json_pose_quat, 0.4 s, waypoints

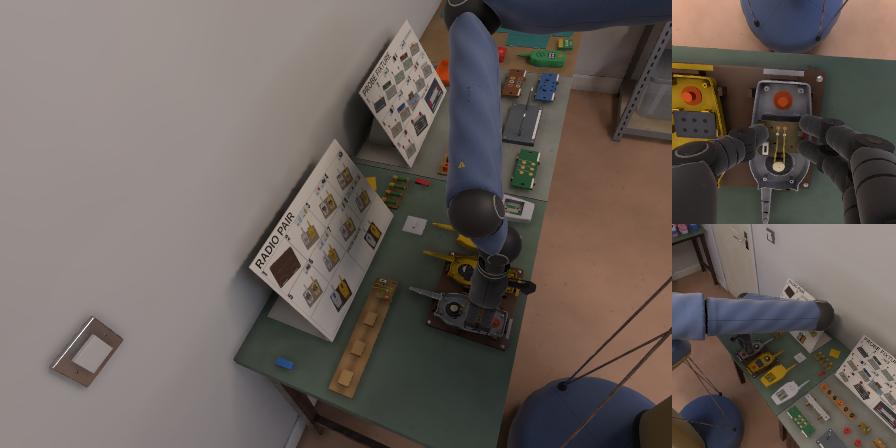R 456 -106 59, 0 1 -100, 19 98 1, 33, tips 0 -29 176, 15 26 178, -15 27 178. Base. Camera 541 371 979, 26 -57 -78, -96 -24 -15
{"arm": {"position": [0.456, -0.106, 0.059], "rotation": [0.001, 0.093, 0.996, 0.004], "gripper": 0.033, "thumb": [0.000, -0.029, 0.176], "index": [0.015, 0.026, 0.178], "middle": [-0.015, 0.027, 0.178]}, "base": [0.000, 0.000, 0.000]}

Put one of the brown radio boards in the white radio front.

{"arm": {"position": [0.456, -0.106, 0.055], "rotation": [-0.001, 0.089, 0.996, 0.002], "gripper": 0.019, "thumb": [0.000, -0.024, 0.175], "index": [0.015, 0.023, 0.177], "middle": [-0.015, 0.025, 0.178]}}
